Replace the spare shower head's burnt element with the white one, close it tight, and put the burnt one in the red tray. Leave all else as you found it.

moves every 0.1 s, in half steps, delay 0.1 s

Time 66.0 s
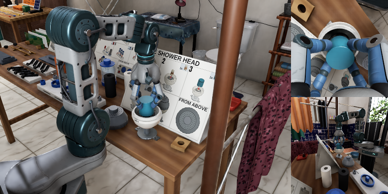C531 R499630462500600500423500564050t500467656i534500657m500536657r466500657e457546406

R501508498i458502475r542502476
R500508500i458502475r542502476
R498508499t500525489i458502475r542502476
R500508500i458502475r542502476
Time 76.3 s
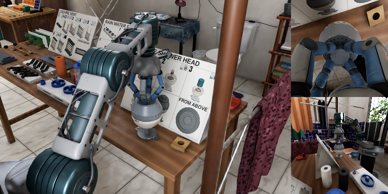C531 R500624462500600500479500402033t500476657i525500657m500528657r474500657e476567396

R498502499500584500500i460501472m499457470r542501470
R498502499500606500500i460501472m499457471r542501471
R498502499500610500500i460501472m499457471r542501471
R498502499500610500500i460501472m499457471r542501471
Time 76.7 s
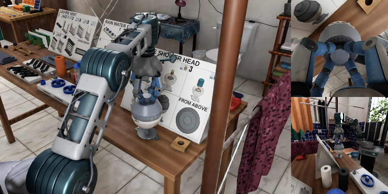C531 R500624462500600500428500431033t500476657i525500657m500528657r474500657e475567395

R497502500500610500500i460501472m499457471r542501471
R497502500500610500500i460501472m499457471r542501471e492506501
R497502500500610500500i460501472m499457470r542501470
R499502502500610500500i460501472m499457470r542501471
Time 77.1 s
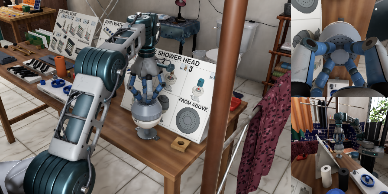C531 R500624461500600500400500504033t500476657i525500657m500528657r474500657e472567395

R499502502499610502500i460501471m499457470r542501470
R499502502500610500500i460501471m499457470r542501470e503470500
R499502502500612500500i459501471m499457470r542501470
R499502502500610500500i459501472m499457471r542501471
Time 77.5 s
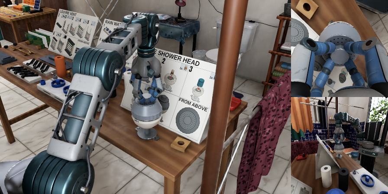C531 R500624461500600500433500574033t500476657i525500656m500528657r474500657e472562394

R500502503500610500500i459501472m499457471r542501471
R500502503500610500500t500527485i460501471m499457470r542501470
R500502503500610500500i459501471m499457470r542501470
R500502503500610500500i459501471m499457470r542501470
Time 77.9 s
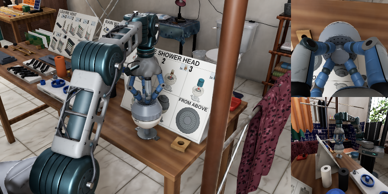C531 R499624461500600500506500600033t500476657i525500656m500527657r474500657e472562394

R502502501500610500500i459501471m499457470r542501470
R502502501500610500500i460501471m499457470r542501470
R502502501500610500500i459501471m499457470r542501470
R502502501500610500500i459501472m498457471r542501471
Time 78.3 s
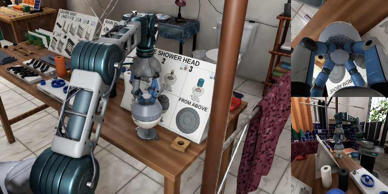C531 R499624461500600500576500565033t500476657i525500656m500528657r474500657e471562395

R502502501500610500500i459501472m498457471r542501471
R503502500500612500500i459501471m498457470r542501470
R503502500500612500500i459501471m498457470r542501470e501504498
R503502500502610501500i459502471m498457470r542501470
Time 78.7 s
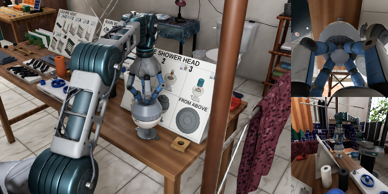C531 R499624462500600500600500491033t500476657i525500657m500528657r474500657e471564395

R501502498502610501500i459502471m498457470r542502470e503502497
R501502498500610500500i459502471m498457470r542502470
R501502498499610502500i459502471m498457470r542502470
R501502498500610500500i459502471m498457470r542502470
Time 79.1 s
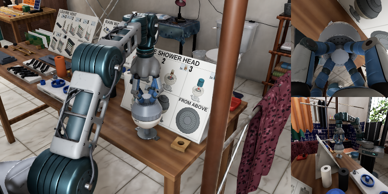C531 R499624462500600500563500422033t500476657i525500657m500528657r474500657e471565395

R501502498500610500500i459502471m498457470r542502470
R500502497500610500500i459502471m498457470r542502470
R500502497500602500500i459502471m498457470r542502470
R498502499500564500500t500527486i459502471m498457470r542502470e490508515
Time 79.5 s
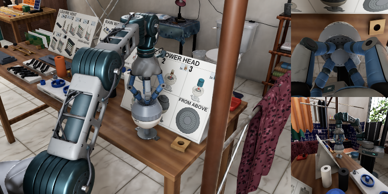C531 R500624462500600500488500401033t500476657i525500657m500527657r474500657e470568397

R498500499500524500500i459502471m498457470r542502470
Ri459502471m498457470r542502470
Ri459502471m498457470r542502470
Rt500521490i468501481m498465480r534501480
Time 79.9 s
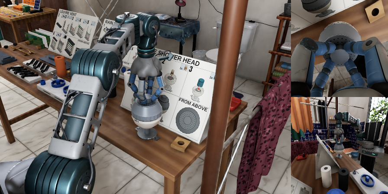C531 R500624462500600500469500405033t500476657i525500657m500527657r474500657e469568398

R497498497t500507497i488501495m499487495r512501495
R497496497t500499500i501500500m500501500r499500500
R497496497t500497500i503500500m500503500r497500500
R497496497500492500500t500496500i504500500m500505500r495500500
